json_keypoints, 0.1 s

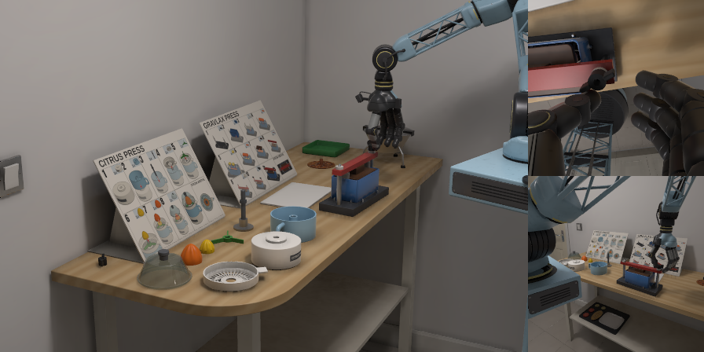R 645 -121 179, -1 0 -100, 6 -100 0, 41, tips 0 -31 175, 30 32 178, 0 33 178, -30 33 178. Base. Camera -858 1964 813, 67 -68 -28, -71 -70 0
{"arm": {"points": [645.8, -121.5, 298.6, 643.1, -90.7, 178.7, 646.8, -151.6, 178.5], "thumb": [0.0, -31.4, 175.1], "index": [30.3, 32.1, 177.8], "middle": [0.0, 32.8, 177.9], "ring": [-30.3, 32.9, 177.7]}, "base": [0.0, 0.0, 0.000]}

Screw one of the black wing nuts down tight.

{"arm": {"points": [661.6, -107.6, 298.4, 658.2, -75.1, 178.6, 663.2, -139.4, 178.3], "thumb": [0.0, -35.4, 176.1], "index": [30.3, 32.0, 177.7], "middle": [0.0, 33.3, 178.0], "ring": [-30.3, 32.7, 177.7]}}
